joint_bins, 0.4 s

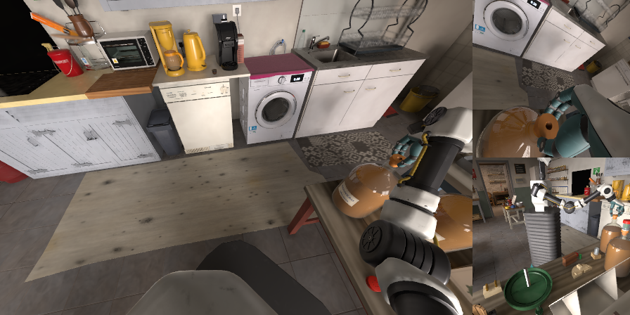R joints 60 -6 67 4 -87 -11, 691 -156 343, 1 0 -100, 97 26 1, 34, tips 15 19 124, 24 69 125, 6 68 125, -10 43 56, -22 42 51. Torso joints 327. Base. Camera 80 48 764, 50 43 -75, 63 -78 -3

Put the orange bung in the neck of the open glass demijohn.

124 128 127 128 133 127 51 128 128 128 128 127 128 129 128 129 128 128 128 128 128 128 128 128 128 128
